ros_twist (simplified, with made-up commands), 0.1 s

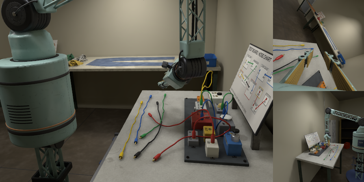R 307 -538 170, 85 35 -38, 52 -53 67, 52. Base. Camera -886 -612 501, 93 18 -31, 17 -98 -5

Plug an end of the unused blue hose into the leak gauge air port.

twist: {linear: {x: 0.135, y: 0.071, z: -0.014}, angular: {x: 0.51, y: 0.05, z: -0.56}}
gripper: {position: 0.052}
cmd_vel: {linear: {x: 0.000, y: 0.000}, angular: {z: 0.00}}
